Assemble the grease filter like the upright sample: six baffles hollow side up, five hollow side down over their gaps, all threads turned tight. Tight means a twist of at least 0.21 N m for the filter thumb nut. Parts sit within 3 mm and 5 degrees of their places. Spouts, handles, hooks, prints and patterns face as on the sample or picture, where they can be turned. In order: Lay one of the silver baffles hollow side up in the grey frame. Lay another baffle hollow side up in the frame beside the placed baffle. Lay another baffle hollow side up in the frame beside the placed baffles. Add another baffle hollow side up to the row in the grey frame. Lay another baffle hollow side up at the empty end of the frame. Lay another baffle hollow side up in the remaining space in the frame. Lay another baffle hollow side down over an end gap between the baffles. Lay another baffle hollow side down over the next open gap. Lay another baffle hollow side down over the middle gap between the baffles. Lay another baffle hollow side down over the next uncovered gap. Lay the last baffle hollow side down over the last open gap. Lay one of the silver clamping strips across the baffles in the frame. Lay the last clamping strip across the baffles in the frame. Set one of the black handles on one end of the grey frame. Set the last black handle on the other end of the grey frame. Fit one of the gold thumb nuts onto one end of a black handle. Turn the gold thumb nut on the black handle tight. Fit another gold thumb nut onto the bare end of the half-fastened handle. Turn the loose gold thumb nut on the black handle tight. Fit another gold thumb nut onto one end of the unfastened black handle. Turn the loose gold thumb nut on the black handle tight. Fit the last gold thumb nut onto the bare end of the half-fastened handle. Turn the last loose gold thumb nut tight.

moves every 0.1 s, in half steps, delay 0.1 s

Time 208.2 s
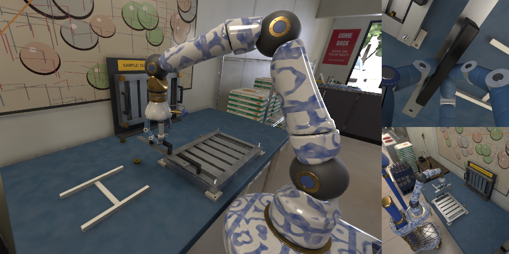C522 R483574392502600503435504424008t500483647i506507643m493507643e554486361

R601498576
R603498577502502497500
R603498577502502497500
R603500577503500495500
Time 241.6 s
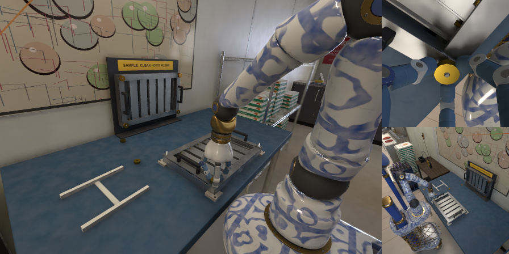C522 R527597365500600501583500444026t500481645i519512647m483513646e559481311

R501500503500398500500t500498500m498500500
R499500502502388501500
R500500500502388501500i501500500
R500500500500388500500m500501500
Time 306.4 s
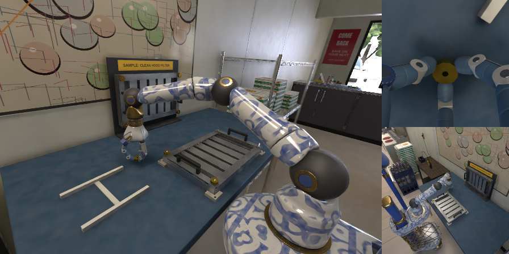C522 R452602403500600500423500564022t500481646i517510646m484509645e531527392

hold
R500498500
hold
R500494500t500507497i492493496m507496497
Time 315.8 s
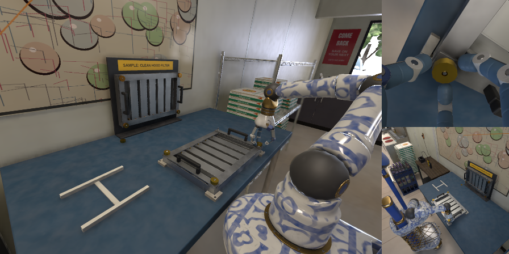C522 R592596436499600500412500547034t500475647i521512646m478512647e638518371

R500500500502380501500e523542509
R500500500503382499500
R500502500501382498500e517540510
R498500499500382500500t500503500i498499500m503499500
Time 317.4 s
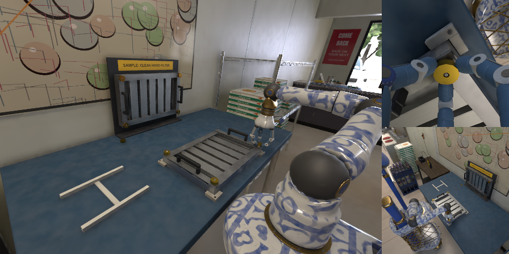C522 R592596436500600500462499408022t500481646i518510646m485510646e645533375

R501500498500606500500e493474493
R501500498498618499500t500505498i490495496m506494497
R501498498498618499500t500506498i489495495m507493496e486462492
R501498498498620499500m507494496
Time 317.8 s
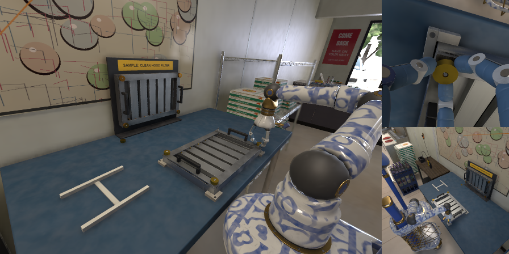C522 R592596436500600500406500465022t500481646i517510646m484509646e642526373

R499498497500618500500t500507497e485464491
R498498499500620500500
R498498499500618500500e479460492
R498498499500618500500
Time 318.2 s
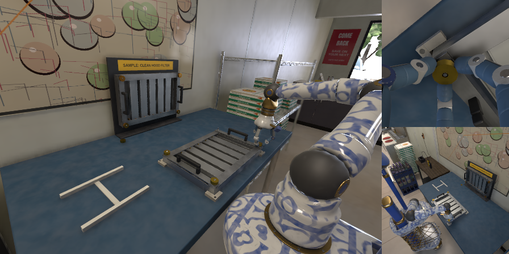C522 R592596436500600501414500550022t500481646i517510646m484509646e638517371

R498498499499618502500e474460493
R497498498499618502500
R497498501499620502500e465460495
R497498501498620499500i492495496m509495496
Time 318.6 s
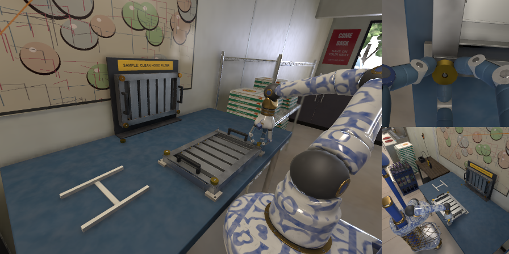C522 R592596435500600500484500599022t500481646i516510646m483509646e632508370

R497498501498618499500e463462496
R497498501500618500500
R497498501502618501500e463466496
R497498501500618500500
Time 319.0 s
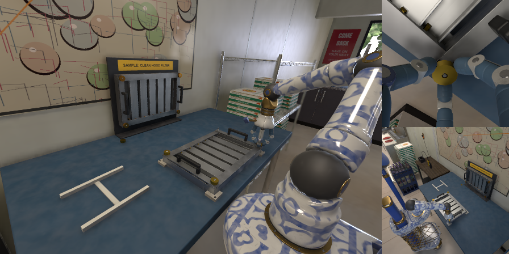C522 R592596436501600500565499576022t500481646i516510646m483509646e623500369

R497498501499620502500m510493495e459470498
R497498501500620500500
R497498501500620500500e459476498
R497498501500618500500
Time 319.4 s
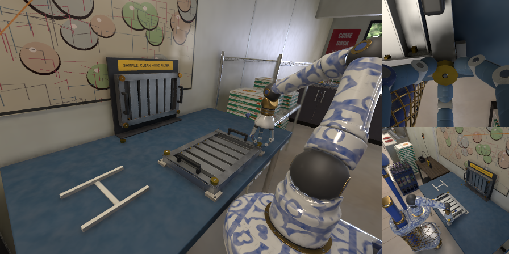C522 R592596436500600500599500486022t500482645i516510646m483510646e614494369

R497498501500614500500t500504498i494496497m507494496e463482499
R497498501500592500500t500501500i498498499m502498499
R497498501500564500500t500499500i500500499m499500500
R497498501500512500500t500498500i501500500m498500500
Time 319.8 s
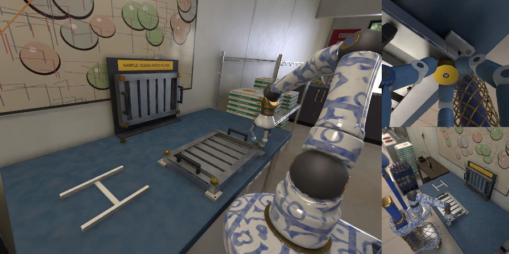C522 R592596436500600500576500435024t500481646i518511646m483511646e608491368

R498500499500462500500t500498500i501501500m498500500e514506499
R500500500500420500500t500497500i501501500m498500500
R500500500500394500500e538518500
R500500500500384500500i501500500m498501500
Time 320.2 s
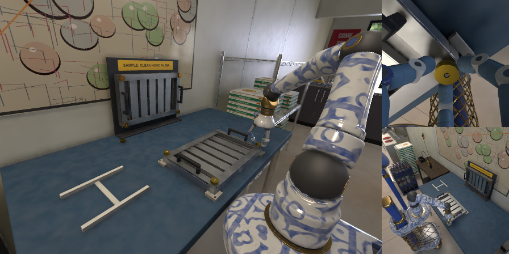C522 R592596436500600500598500479029t500478646i519512646m480512646e612493369

R501500498502380501500t500498501i502500500e545524500
R500500500502382501500
R500500500500382500500t500498501e546532502
R500500500500382500500m499500500
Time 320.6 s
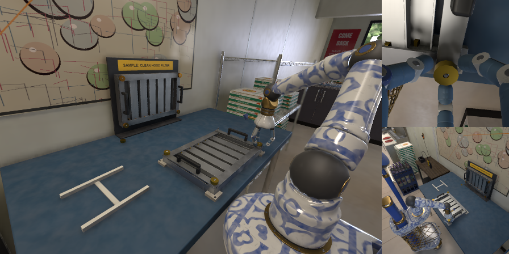C522 R592596435500600500578500562032t500476646i521512646m479512646e621499369

R500500500500380500500t500499500e545538504
R500500500500384500500
R500500500500382500500e541540506
R500500500500380500500
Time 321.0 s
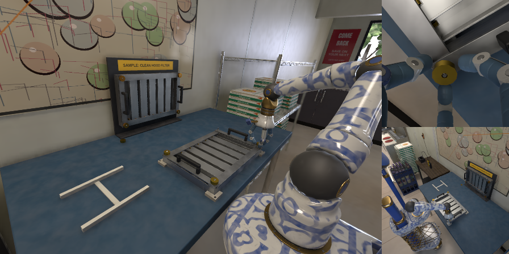C522 R592596435500600500501500600033t500475646i521512646m478512646e630507370

R500500500500384500500e535542508
R500500500500382500500
R500500500500380500500e531544507
R500500500500382500500
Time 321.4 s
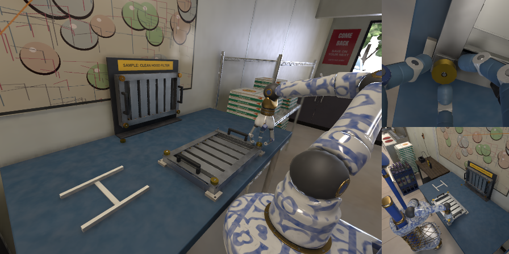C522 R592596436500600500424500565033t500475646i521512646m478512646e637516371

R500500500502382501500e525544509
R498500499502382501500
R500502500500382500500e518540509
R500502500501382498500
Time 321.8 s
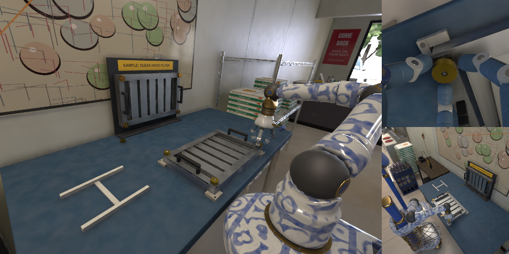C522 R592596436499600500401499483033t500475646i521512646m478512646e642525373

R498500499501382498500t500502500i498499500m502499500e512538512
R498498499500382500500t500508500i493496500m507496500
R500500500500386500500t500502500i499499500m501500500e511536509
R500500500502406501500t500504499i494496498m506497498
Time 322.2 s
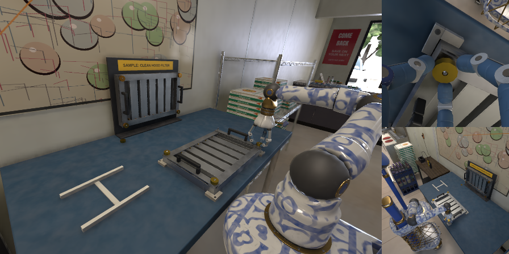C522 R592596435500600500449500414026t500479647i518511647m482510647e645532375

R500500500502432501500t500507496i491494495m509495495
R500500500500464500500t500509496i489493494m510494495
Rt500507497i493495496m506497497
R498500499500498500500t500504498i495495497m505499498
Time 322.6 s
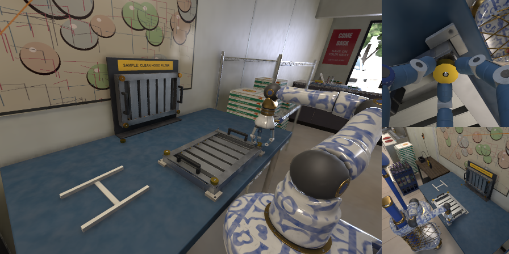C522 R592596435500600500479500402022t500480646i516511646m484508645e645535375

Ri495495498
R500498500500504500500
R500498500500526500500e497496501
R500500500500550500500
R500500500500580500500e493480496
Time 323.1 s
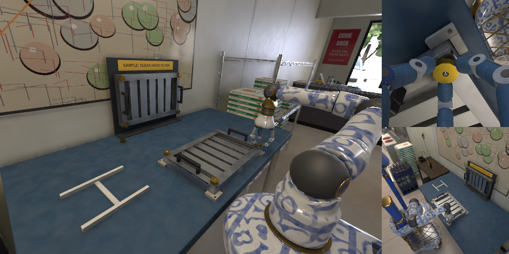C522 R592596436500600500467500406023t500480646i518510646m485509645e645533375

R498500499498606499500
R498498499498616499500e490466494
R498500499500618500500t500507498i492496496m505496498
R500500500500620500500t500508497i491496495e486464492
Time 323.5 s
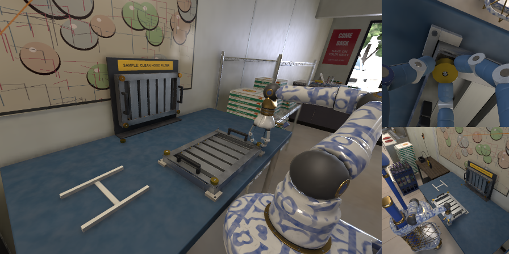C522 R592596436500600500410500455023t500479646i518509646m485509645e643526373

R498498499500618500500i490496495m506496497
R498500499499620502500t500508497i491496496m507496497e481462493
R498498499499618502500
R498498499497620501500e475462494
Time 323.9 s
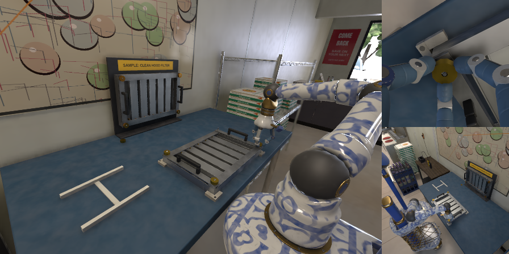C522 R592596436500600500413500550022t500479646i517509645m484508645e639518371

R497498498498620499500
R498500499500618500500e472462492
R497500501500618500500
R497498501499620502500i493496497m509494496e468462494
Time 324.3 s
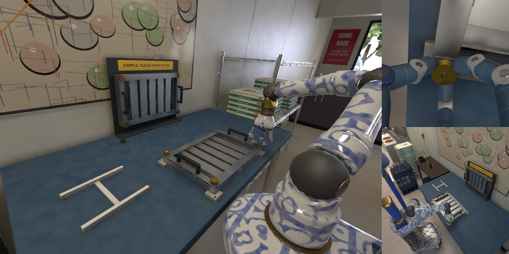C522 R592596435500600500472500596022t500480646i516508645m484510645e632509370

R497500501500620500500
R498500499500618500500e464464494
R498500499500618500500i493498497m509492495
R498500499499618502500e461468495
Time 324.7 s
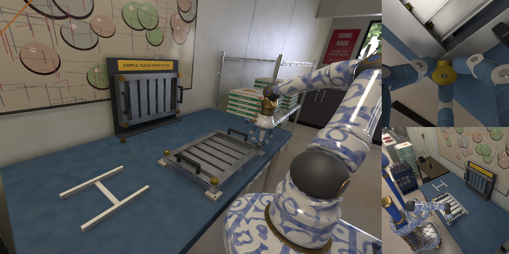C522 R592596436500600500557500582022t500481646i516508646m484511646e624501369

R497500501500618500500
R497500501500618500500e459472498
R498500499500618500500i492497496m508491495
R498500499500620500500e461478499
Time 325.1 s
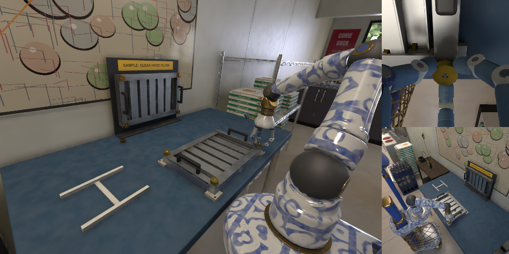C522 R592596436500600500600500509022t500482645i516509646m483511646e614495369

R496500500500616500500t500504498i494498497m506493496
R496500500500592500500t500501499i498499499m502498499
R496500500500564500500t500499500i500500501m499500500e481492500
R498500499500512500500t500498500i501500500m499500500
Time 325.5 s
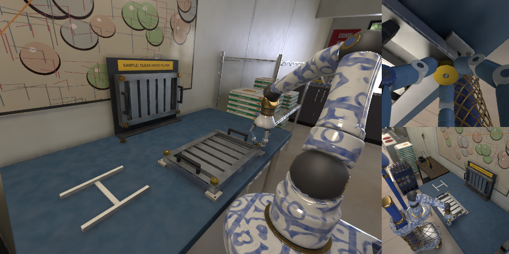C522 R592596436500600500579500439023t500482645i518510646m483512646e608491368

R498500499500462500500t500497500i500501499m498500500
R498500499500420500500t500497500i501501499m498501500e528512501
R500500500500394500500
R503500499500384500500e544524501
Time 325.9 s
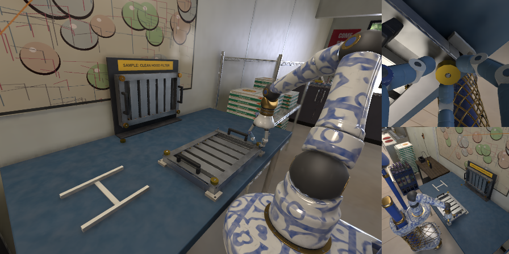C522 R592596436500600500595500469028t500478645i520511646m481512646e612493368

R500500500500380500500
R500500500500384500500t500499500e546530502
R500500500500382500500t500498501i501501501m499500501
R500500500500382500500e545534504
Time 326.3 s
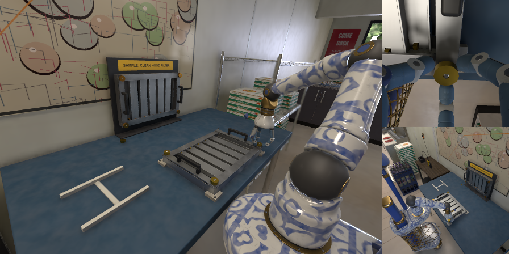C522 R592596435500600500585500553030t500478645i520511646m480513646e622499369

R500500500500382500500
R500500500499380502500i501501500m499499500e543540506
R500500500499382502500t500499500
R500502500500382500500m499500500e538542507
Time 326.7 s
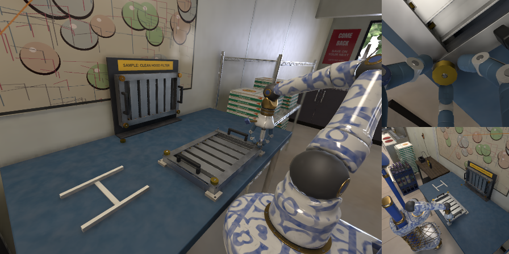C522 R592596435500600500513500599032t500476646i521512646m479512647e631507370

R500500500502382501500
R500500500502382501500e531544507
R500500500500382500500
R498500499501382498500e524544510
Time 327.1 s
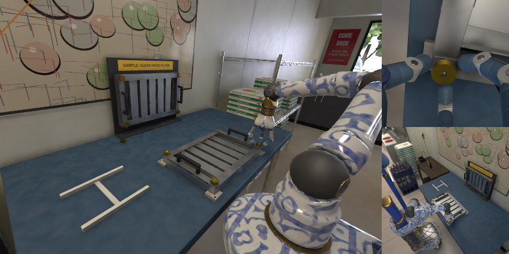C522 R592596435499600500432500573034t500475646i521512646m478513647e637516371

R498500499501382498500
R500502500500382500500e520540510
R499500502500380500500
R500500500500380500500e517542510
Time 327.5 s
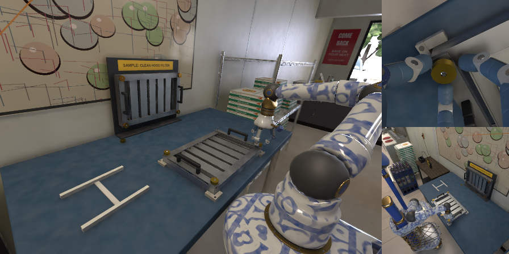C522 R592596435500600500400500494034t500475646i521513646m478513647e642525373

R498500499500382500500t500502500i498499500m503498500
R500500500502382501500t500507500i493496500m507496500e512536507
R500500500502384501500t500504500i497498500m503498499
R501500498500406500500t500504499i495497498m506497498e507528507
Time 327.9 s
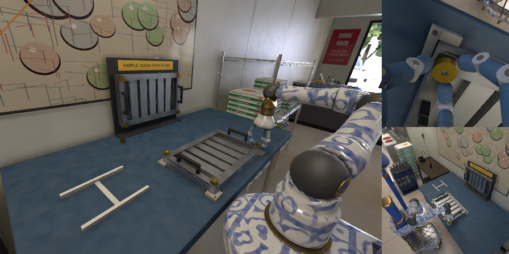C522 R592596436500600500441500419027t500479646i519511647m482510647e645533375

R498500499501432498500t500506497i492494495m508495496
R500500500501464498500t500507497i490494495m509495496
R500500500t500505498i493495497m507497497
Rt500503499i495496498m505499498
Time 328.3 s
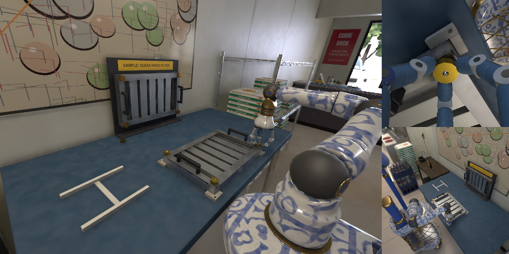C522 R592596435501600500479500402022t500480646i517511646m484508646e645535375

Ri496495498
R500500500500504500500
R500500500500524500500
R500500500500550500500e497490498
